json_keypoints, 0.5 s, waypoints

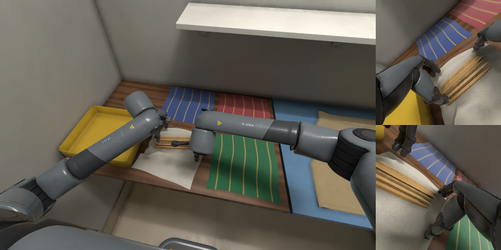R 515 46 15, 1 0 -100, 100 0 1, 96, tips 17 -13 121, 29 106 123, 6 107 124, -13 41 67. L 526 212 61, -18 -2 -98, -98 0 18, 66, tips 17 -6 124, 27 -89 125, 6 -88 125, -13 -40 66. Base. Head 11 50. Camera 124 15 627, 62 13 -77, 20 -98 0
{"right": {"points": [513.5, 46.2, 135.3, 456.8, 45.6, 14.7, 572.8, 46.0, 15.9], "thumb": [16.6, -12.9, 121.5], "index": [29.1, 106.3, 123.3], "middle": [5.6, 106.8, 124.4], "ring": [-13.1, 40.5, 66.5]}, "left": {"points": [547.6, 214.5, 179.2, 483.5, 211.6, 69.1, 567.8, 211.8, 53.4], "thumb": [17.1, -6.3, 124.1], "index": [27.4, -89.3, 125.2], "middle": [5.6, -87.8, 124.6], "ring": [-13.1, -40.5, 66.5]}, "base": [0.0, 0.0, 0.000], "head": [0.199, 0.880]}

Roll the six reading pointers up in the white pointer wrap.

{"right": {"points": [515.0, 45.8, 132.1, 456.5, 45.2, 12.3, 572.5, 45.8, 11.8], "thumb": [16.7, -13.4, 122.4], "index": [29.2, 106.0, 123.5], "middle": [5.6, 106.8, 125.4], "ring": [-13.2, 40.5, 66.7]}, "left": {"points": [570.8, 187.5, 173.5, 492.3, 184.3, 72.2, 578.5, 184.4, 45.6], "thumb": [17.1, -3.3, 124.1], "index": [27.4, -90.3, 125.2], "middle": [5.6, -89.8, 124.6], "ring": [-13.1, -40.5, 67.5]}, "base": [-0.1, 0.0, 0.000]}
